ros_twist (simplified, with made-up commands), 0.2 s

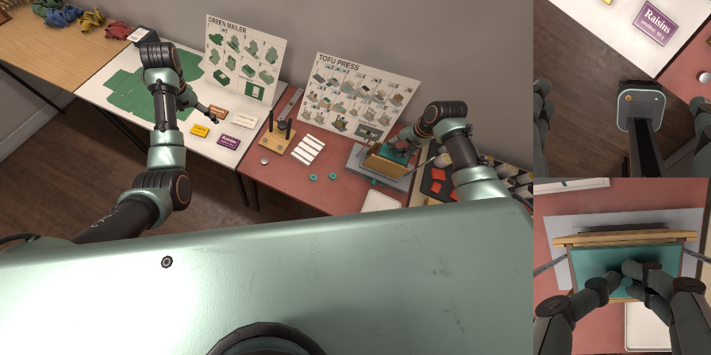R 452 -547 161, 8 -6 -99, -55 -84 0, 2, tips 0 -10 145, 12 8 146, -12 10 146. L 589 193 266, 0 0 -100, 0 -100 0, 126, tips 0 75 145, 12 -74 147, -12 -74 147. Base. Camera 112 -9 832, 39 -4 -92, -11 -99 0

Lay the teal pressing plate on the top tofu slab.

right_twist: {linear: {x: -0.008, y: 0.004, z: -0.009}, angular: {x: 0.03, y: 0.08, z: 0.01}}
right_gripper: {position: 0.000}
right_thumb: {thumb_x: 0.000, thumb_y: 0.000, thumb_z: 0.000}
right_index: {index_x: 0.000, index_y: 0.000, index_z: 0.000}
right_middle: {middle_x: 0.000, middle_y: 0.000, middle_z: 0.000}
left_twist: {linear: {x: 0.000, y: 0.000, z: 0.000}, angular: {x: 0.00, y: 0.00, z: 0.00}}
left_gripper: {position: 0.126}
left_thumb: {thumb_x: 0.000, thumb_y: 0.000, thumb_z: 0.000}
left_index: {index_x: 0.000, index_y: 0.000, index_z: 0.000}
left_middle: {middle_x: 0.000, middle_y: 0.000, middle_z: 0.000}
cmd_vel: {linear: {x: 0.000, y: 0.000}, angular: {z: 0.00}}
